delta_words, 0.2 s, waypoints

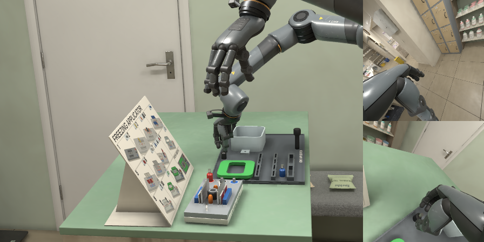R 100 693 1916, 0 100 0, -24 0 97, 30, tips 16 24 123, 26 70 124, 6 70 125, -13 40 66. L 85 285 1180, 0 100 0, 71 0 70, 96, tips 17 13 122, 29 -106 123, 6 -107 125, -18 -107 121. Camera 748, -2 29 96, 100 7 0

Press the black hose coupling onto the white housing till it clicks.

R down 15 tipaway 0 close 1t500500500i500499500m500500500r500500500 L right 0
